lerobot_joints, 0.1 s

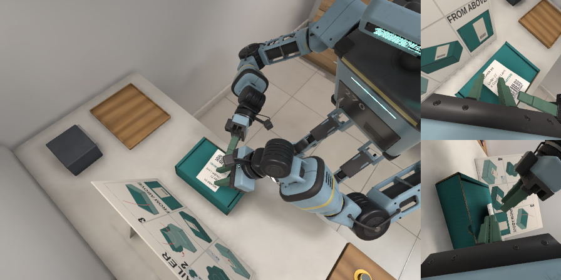R joints 67 40 -45 119 -152 40 -58, 588 -93 102, 76 59 -28, 27 11 96, 0. L joints 96 2 -46 78 -138 87 14, 655 -38 126, 44 -36 -82, -62 -78 1, 30. Torso joints 347. Base. Camera 846 166 811, -29 -41 -87, -87 49 6
{"right_j1.pos": 66.7, "right_j2.pos": 39.8, "right_j3.pos": -45.0, "right_j4.pos": 119.0, "right_j5.pos": -152.1, "right_j6.pos": 40.3, "right_j7.pos": -57.8, "right_grip.pos": 0, "left_j1.pos": 95.7, "left_j2.pos": 2.3, "left_j3.pos": -45.7, "left_j4.pos": 78.5, "left_j5.pos": -138.2, "left_j6.pos": 87.4, "left_j7.pos": 13.7, "left_grip.pos": 27, "t1.pos": 347.0, "forward.pos": 0.0, "left.pos": 0.0, "turn_left.pos": 0.0}

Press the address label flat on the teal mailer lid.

{"right_j1.pos": 67.5, "right_j2.pos": 40.0, "right_j3.pos": -45.7, "right_j4.pos": 118.7, "right_j5.pos": -150.4, "right_j6.pos": 42.0, "right_j7.pos": -57.9, "right_grip.pos": 0, "left_j1.pos": 97.0, "left_j2.pos": -0.3, "left_j3.pos": -46.7, "left_j4.pos": 72.6, "left_j5.pos": -138.2, "left_j6.pos": 85.5, "left_j7.pos": 11.9, "left_grip.pos": 27, "t1.pos": 347.0, "forward.pos": 0.2, "left.pos": -0.2, "turn_left.pos": 0.0}
